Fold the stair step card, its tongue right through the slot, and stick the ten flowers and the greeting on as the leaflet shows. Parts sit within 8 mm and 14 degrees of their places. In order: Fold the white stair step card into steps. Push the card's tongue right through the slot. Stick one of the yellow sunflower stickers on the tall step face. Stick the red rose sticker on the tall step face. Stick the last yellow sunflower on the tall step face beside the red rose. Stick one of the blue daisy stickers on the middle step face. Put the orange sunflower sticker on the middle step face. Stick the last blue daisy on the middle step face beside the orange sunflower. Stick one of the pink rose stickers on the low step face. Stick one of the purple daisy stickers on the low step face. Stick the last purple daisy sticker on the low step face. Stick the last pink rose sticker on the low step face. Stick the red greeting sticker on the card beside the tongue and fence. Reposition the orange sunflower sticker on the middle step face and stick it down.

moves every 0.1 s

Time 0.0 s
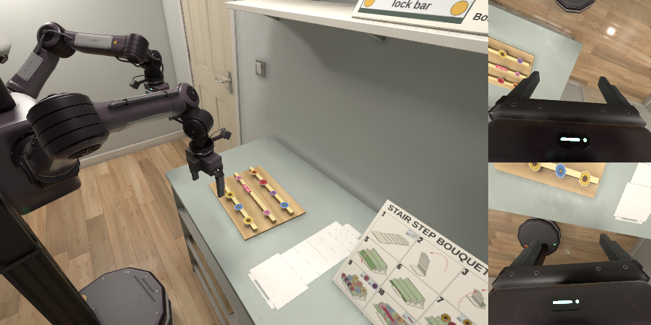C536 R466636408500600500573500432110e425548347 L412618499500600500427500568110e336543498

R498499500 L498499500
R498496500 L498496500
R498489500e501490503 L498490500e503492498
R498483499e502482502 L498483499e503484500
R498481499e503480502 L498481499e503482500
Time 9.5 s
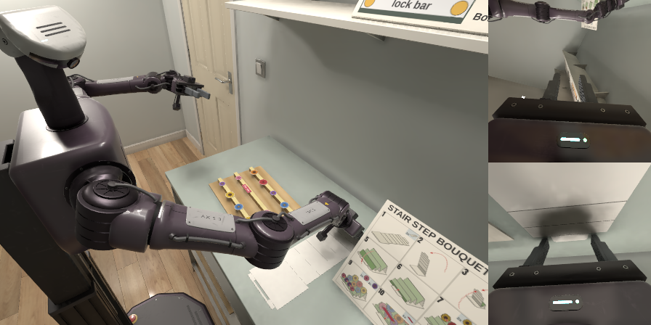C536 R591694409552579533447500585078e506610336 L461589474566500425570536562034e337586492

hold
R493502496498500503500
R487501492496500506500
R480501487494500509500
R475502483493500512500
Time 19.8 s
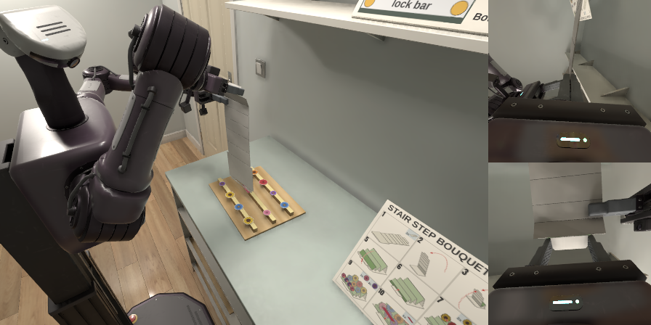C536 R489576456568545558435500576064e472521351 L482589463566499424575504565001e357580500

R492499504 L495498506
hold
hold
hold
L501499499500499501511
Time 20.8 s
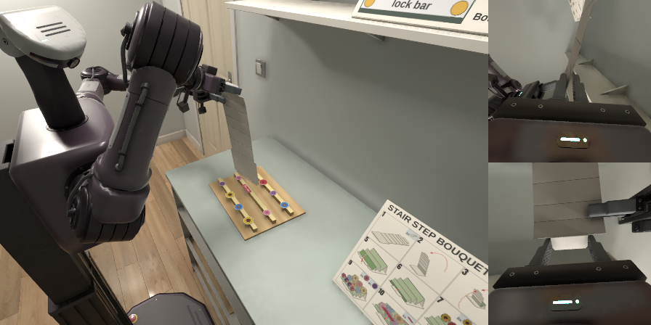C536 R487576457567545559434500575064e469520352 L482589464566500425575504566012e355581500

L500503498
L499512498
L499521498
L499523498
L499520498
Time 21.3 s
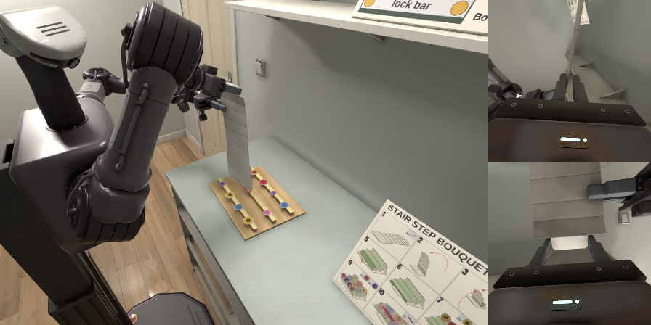C536 R487576457567545559434500575064e469520352 L482598464566499425575504566012e356582500

L499511498
hold
hold
L500499498501500500488
R500499498
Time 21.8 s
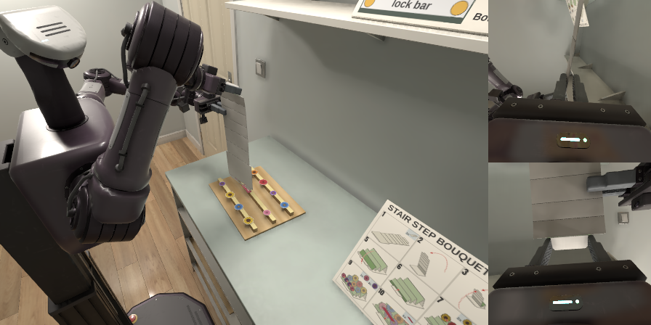C536 R487576456567545559434500575064e469520352 L482599464566500425575503566012e357582500

hold
hold
L499499498
hold
hold
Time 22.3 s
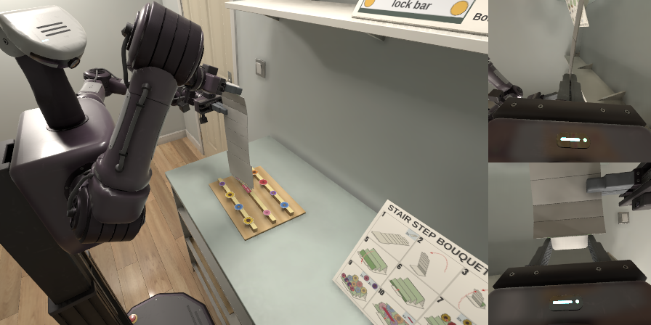C536 R488576456567545559434500575064e469520352 L482599463566500425575503566001e356582500

hold
hold
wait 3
L500499497
L501499496
hold
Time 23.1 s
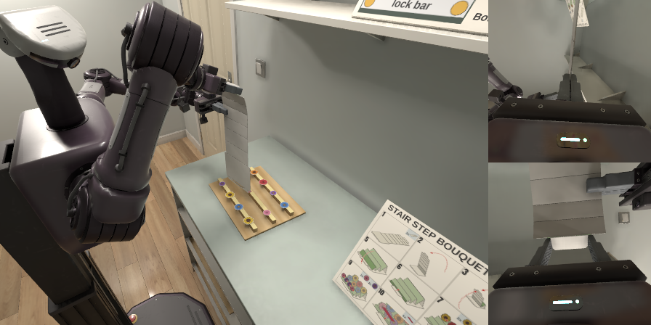C536 R488576456567545559434500575064e469520352 L482599463566500425575503566001e357582500

hold
hold
B500500498
B500500489
B500500475
B500499461
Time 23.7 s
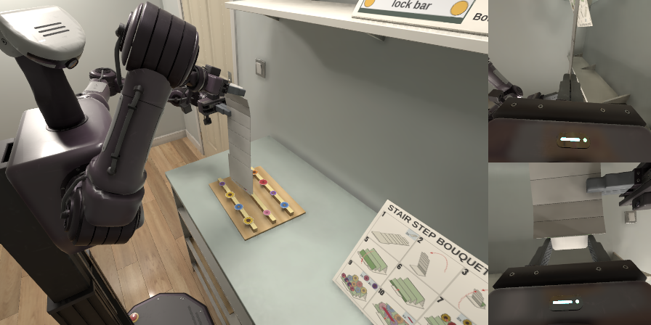C536 R492576451570545555438500579064e468520349 L486599459562500422578503562001e362582502

B501499449
B501499439
B500499433
B500498430
L498499497 B501498429
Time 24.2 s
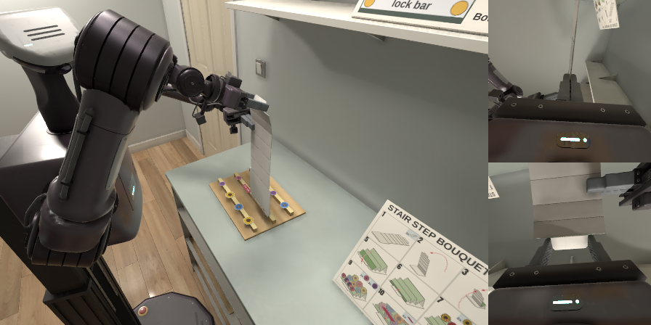C536 R510576423582545536460500591064e462520331 L506599432541500409591503541001e393582504

B501499432
B500499438
B500499446
B500499458
B500500471
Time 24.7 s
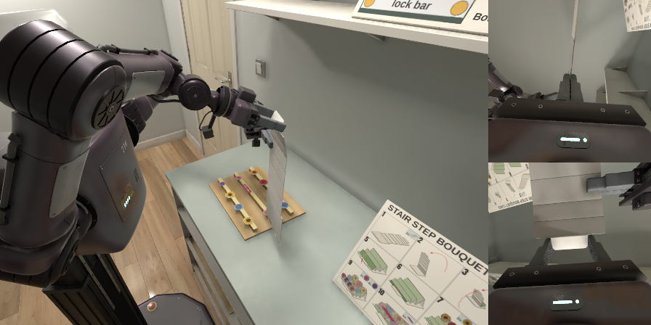C536 R518576397587545519479500598064e452520316 L516600406521500402598503521001e423582500

B500500485
hold
hold
hold
hold
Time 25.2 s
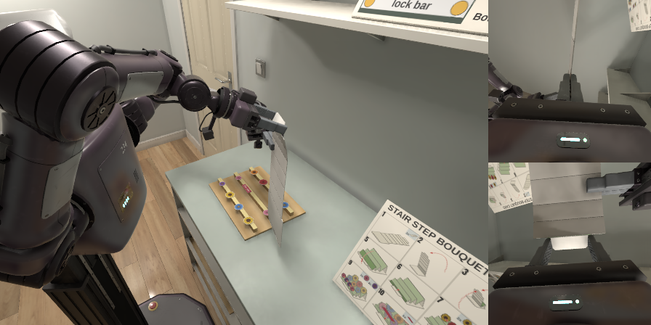C536 R518576396588545517481500598064e450520315 L517599405520499402598503520001e427582499

hold
R499500498500500501500 L499499498500500500500
R499501499500500502500
R498501499
R496502499501499499500
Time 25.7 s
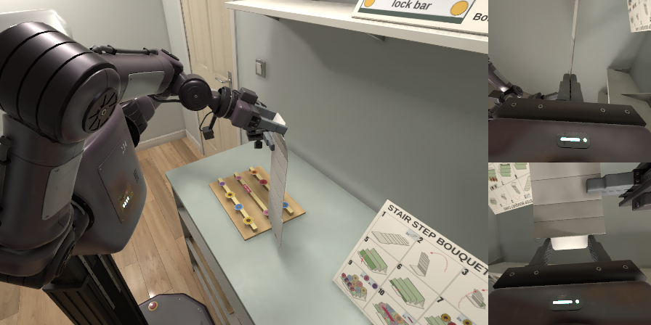C536 R518576396587546517481500598064e451521315 L517600405520500402598503520001e427582499

R494502498501499496500
R494502498502500494500
R493504498502500494500
R493505498501499494500
R494506499501500495500
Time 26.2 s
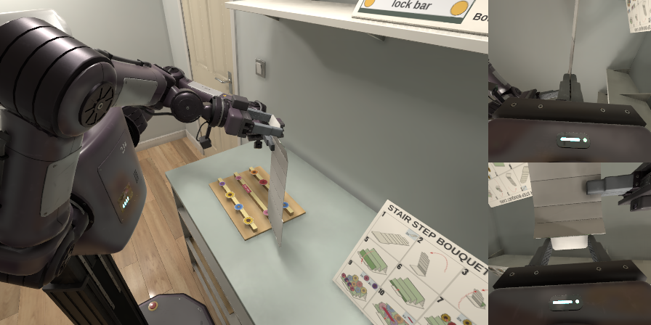C536 R516578395592535519480500598064e449520316 L517600405520500402598503520001e427582499

R495508498501500496500
R496509498501500494500
R497508498501500493500
R500505499500500498500
R503501500499500503500
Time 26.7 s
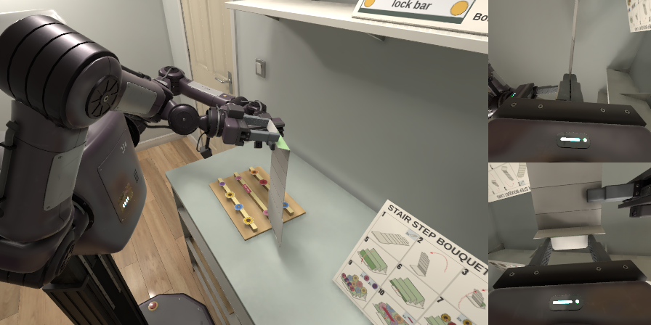C536 R515580395594528519480500598064e449520321 L517600405520500402598503520001e427582499

R507500500499500507500
R509501500499500509500
R510503501498500510500
R511504502498500512500
R510506502497500515500
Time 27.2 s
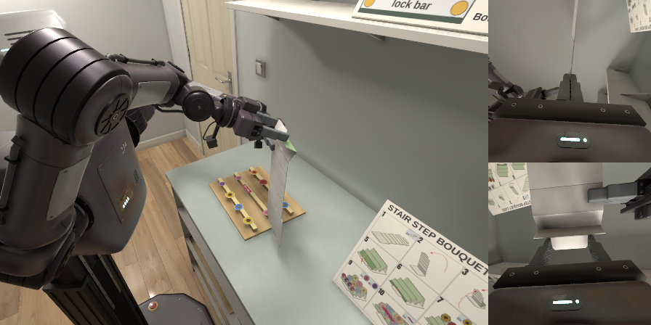C536 R521582396587546517480500598064e453522316 L517600405520500402598504520001e427582499

R510507502497500517500e509506497
R508509501497500517500
R506510500497500518500
R504511500497500518500
R503511500497500518500
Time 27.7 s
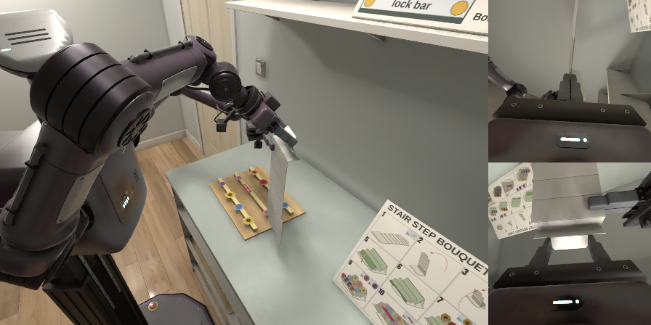C536 R525587397566574513480500598064e458526317 L517600405520500402598503520001e427582499

R501511500497500519500
R499511499497500518500
R497510499497500516500e502504518
R496508498497500514500e497500519
R496505498498500511500e498502517
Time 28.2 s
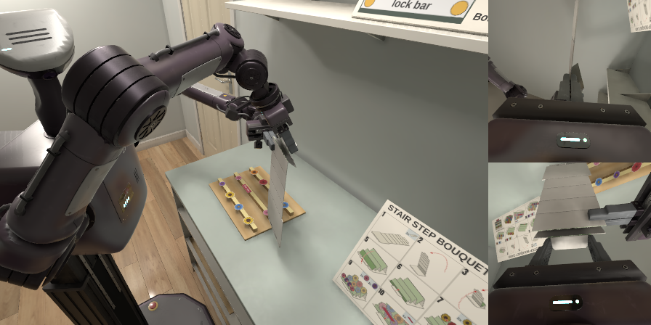C536 R525592397540591508480500598064e460528324 L517600405520500402598503520001e427582499

R496503498499500508500
hold
R498501499500500501500
hold
hold
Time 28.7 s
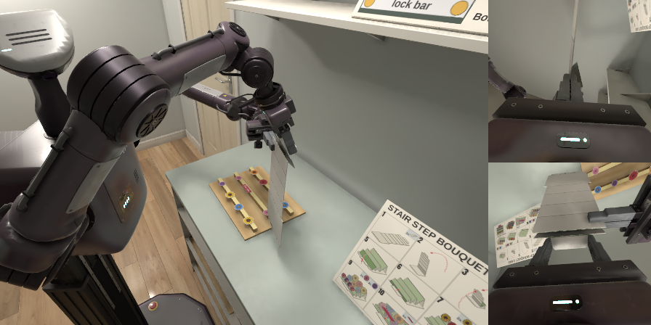C536 R524593397535593507480500598064e459529327 L517600405520500402598503520001e427582499

R499500499500500500516
hold
hold
hold
hold
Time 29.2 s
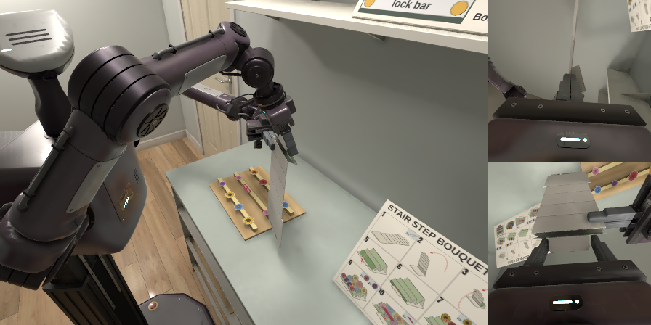C536 R524593397535593507480500598081e460529327 L517599405520500402598503520001e427582499

hold
R497498498501500499500
R493489497502500491500
R488479496503500483500
R484472495504500479500
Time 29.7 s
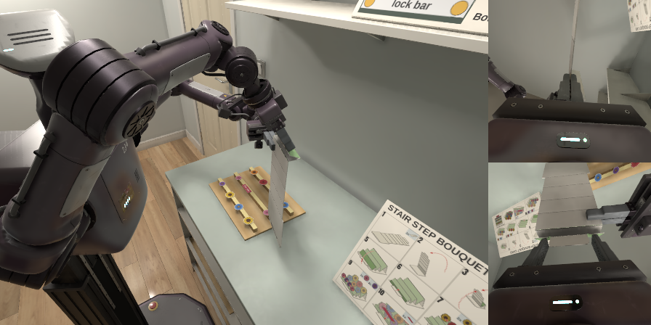C536 R521587396551586510480500598080e457526321 L517600405520500402598503520001e427582499

R483472493505502480460
R488480485509508490460
R494489477512513502460
R500497473513515512500
R502503473513515518500e504505480
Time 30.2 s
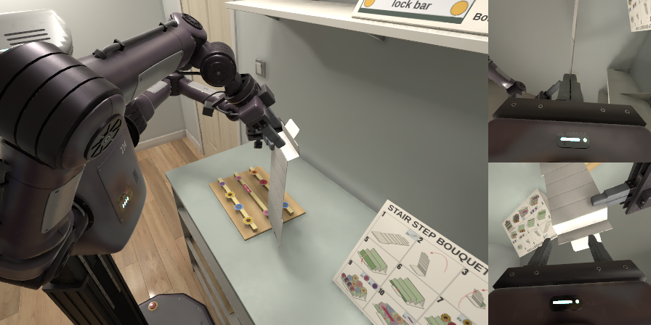C536 R518580386555582515501482598060e454523307 L517600405520499402598503520001e427582499

R502504474513515520460e502503482
R500503475513515519471e506507482
R499503476513515519500e509512482
R500505475512515520500e506510483
R502508477512515520500e507511484 L499499499
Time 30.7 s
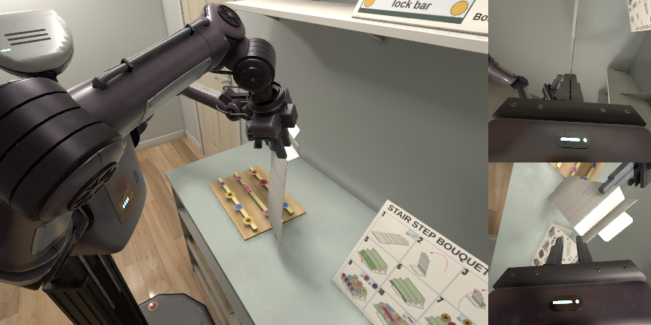C536 R519583373527593524539467586024e456527296 L517599405520499402598503520001e427583499

R502511482513515520500e512516483
R501517486513514520500
R500523489513514519500
R499529494513515519500
R500534498513515519500
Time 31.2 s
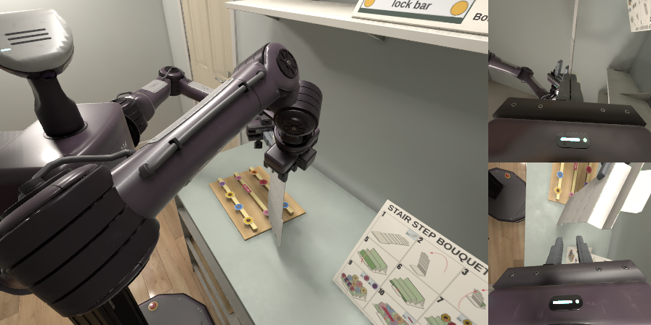C536 R520595368501590544573470562024e464540284 L517600405520500402598503520001e427582499

R500540503513515519500
R500545505513515520500
R501546506513515520500
R501546507513515519500
R501545509512514518500
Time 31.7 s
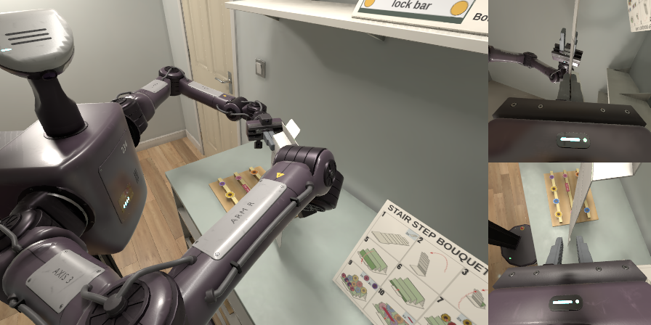C536 R521621372485574566594491532024e472565275 L517600405520500402598503520001e426582499

R500543510511513516500
R498536514509509511500
R496528518505505506500
R495522521
R494518521501501500476
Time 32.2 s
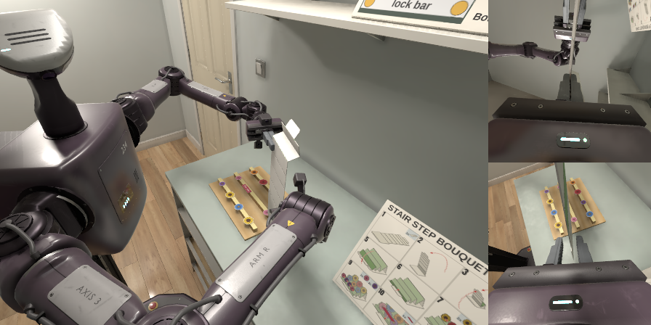C536 R520638381483564575598503520024e475582275 L517599405520499402598503520001e426582499

R495511513
hold
hold
hold
hold
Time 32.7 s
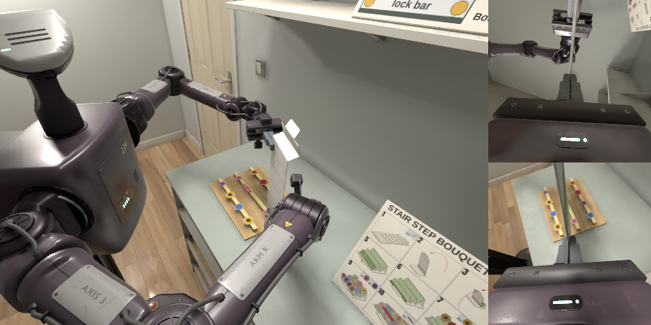C536 R519640383483564575598503520001e476584277 L517599404520499402598503520001e426582499

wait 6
R499500497
hold
hold
R499499497 L503499500499500507500
L507499501498500515500
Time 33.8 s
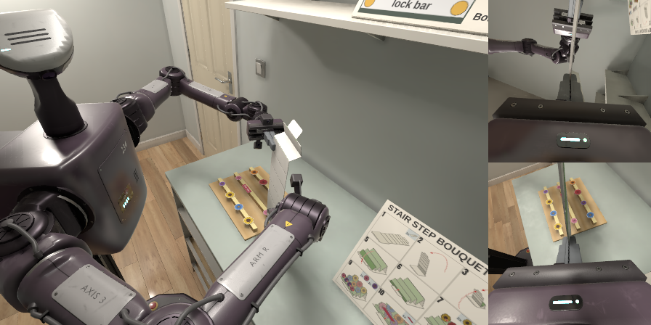C536 R519640383483564575598503520000e476584277 L518600404520499402597511520001e427582499

R500500498500500500500 L510501502497500521500
L512502503496500524500
L512503503496500524500
L511503502497500523500
L509505502497500521500
